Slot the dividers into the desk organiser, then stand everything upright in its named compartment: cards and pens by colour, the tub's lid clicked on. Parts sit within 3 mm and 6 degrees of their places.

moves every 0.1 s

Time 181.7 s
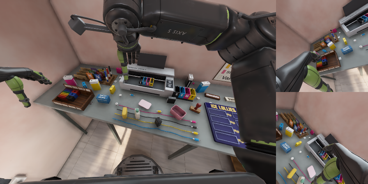C549 R490556328500600500497500600096t515488623i521606624m504606625r487607622l472604602e566522305 L402568307500600500504500400096t515512623i521394624m504394625r487393622l472396602e367562231 E498548

R501499499 L501499499
hold
Ri501500500r500489501l500498501
Ri502500500m501500500r500458494l502476507
Ri502500500m502500500r502437467l506446496
Rm502500500r503451448l507440468
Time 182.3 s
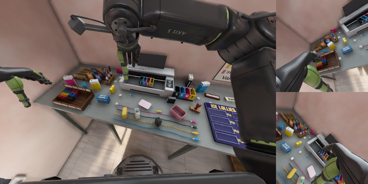C549 R490556328500600500497500600096t515488623i523605624m505606625r488561613l474575609e566522305 L402568307500600500504500400096t515512623i521394624m504394625r487393622l472396602e367562231 E498548

Rl505463455
Rl501490465
Rl500500486
Rr500500495l500501494
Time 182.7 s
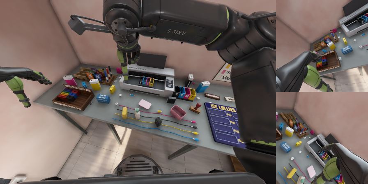C549 R490556328500600500497500600096t515488623i523606624m506606625r490540571l478538563e566522305 L402568307500600500504500400096t515512623i521394624m504394625r487393622l472396602e367562231 E498548

Re501492496
Re503481490
Re503473485
Re502471483
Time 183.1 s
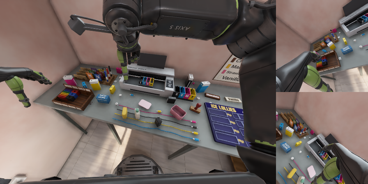C549 R490556328500600500497500600096t515488623i523606624m506606625r490540566l479539560e567515301 L402568307500600500504500400096t515512623i521394624m504394625r487393622l472396602e367562231 E498548

Re500472482
R501500498500500501500t500505501i500493501m500494500e499475483 L501500499
R497502496497501504500t500512501i500485501m500488500e499487491 L502507498498500498500
R492503494494501508500t500513501i501486501m500488500 L502517497496500495500
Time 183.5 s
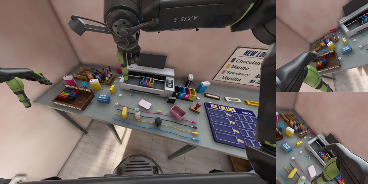C549 R489556328498600498498501600090t515494624i523597626m506600625r490540566l479539560e568505295 L403569307501600499504499400096t515512623i521394624m504394625r487393622l472396602e367563231 E498548

R485504491491502513500t500513500i501489500m500488500 L502529496493500492500
R481505487488503517500t500512500i500489500m500488500 L503538493491500490500
R478503484484505519500t500513500i500489500m500488500 L505545489490501489500
R476501482482506520500t500513500i500489500m500488500 L506549486490501488500
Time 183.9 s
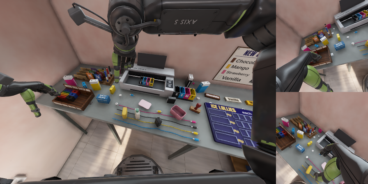C549 R480558322475595482500519598058t515510624i524582626m506584625r490540566l479539560e569511299 L404585304516598487502487401096t515512623i521394624m504394625r487393622l472396602e370576229 E498548

R476498482481507521500t500511500i500488500m500488500 L508550484490500488500
R478495483481508520500t500509500i500487500m500488500 L510549482490500488500
R480491485481508519500t500509500i500487500m500488500 L512547479491500488500
R481489486480508519500t500510500i500494500m500489500 L513547477492500488500
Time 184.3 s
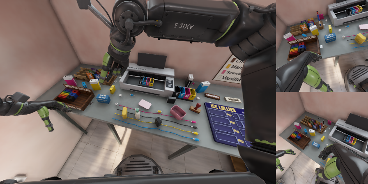C549 R468556314446575462501546589030t515523624i524566626m506569626r490540566l479539560e570519303 L408607296533590473498472404096t515512623i521394624m504394625r487393622l472396602e378594221 E498548

R482487487479509518500t500510500i500495500m500495500 L514545476494500489500
R484485489479510517500t500504500m500496500 L515545476495500490500
R485483491479510517500t500499500m500499500e503512504 L517544475496499491500
R486481493478510516500t501507498i499495498m500494498r500500499l500500499 L518544475498498492500
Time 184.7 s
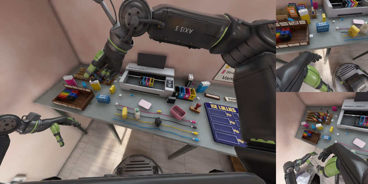C549 R459549310424544453497571571017t515530625i524561626m506562626r490540566l479539560e572525306 L415626286547581466493465407096t515512623i521394624m504394625r487393622l472396602e389605208 E498548

R488480495478510516500t500502500i500500499m500499500r500501500l501500500 L518543475499497493500
R490479497478510515500i500501500 L518544476500496495500
R491478500478510514500 L519544478500496497500
R492478503477510514500 L519545479500495498500
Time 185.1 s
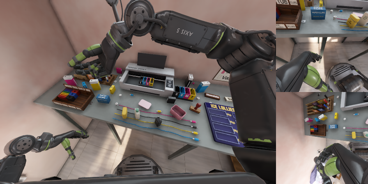C549 R454540309412514455490587548013t515532624i524561625m506561625r490541566l479539560e573531308 L422643277555577468495465406096t515512623i521394624m504394625r487393622l472396602e404611194 E498548

R494478505477510514500 L518545479499495500500
R495478507476510514500 L519546479499495501500
R497477509476509513500 L520545479498495502500
R499478512476509513500 L521544479497495502500
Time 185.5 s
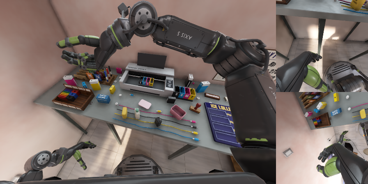C549 R451528313406479472474595515014t515532625i524561625m506561625r490541566l479539560e573536309 L430666268558576471503463407096t515512623i521394624m504394625r487393622l472396602e417613185 E498548

R500479514476510513500 L523542479495496502500
R501480516476510512500 L525541478494496503500
R503481518476509512500 L527539477494497503500
R505482520476509512500 L528536476494498502500e514498493
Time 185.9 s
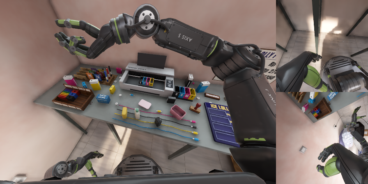C549 R451519321410456498457589486014t515532625i524561625m506561625r490541566l479539560e575539309 L441684258558575468509456411096t515512623i521394624m504394625r487393622l472396602e428614181 E498548

R507483522476509512500 L527532478494499502500e504497495
R507485523476509512500 L524527481495499502500e499497497
R508487524476508512500 L519519486496499501500e502499498
R510488525475508512500 L514512490497500501500e505501499
